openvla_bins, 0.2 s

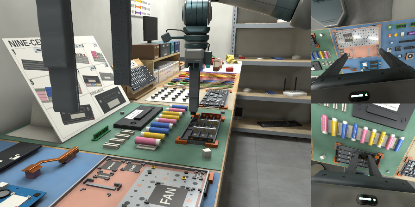R 113 6 788, 0 97 26, 22 -25 94, 35. L -67 -21 323, 1 97 26, -28 25 -93, 128. Base. Camera 277, -1 -97 -26

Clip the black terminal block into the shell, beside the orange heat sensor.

130 134 139 128 139 130 50 128 128 128 128 128 128 255 128 128 128
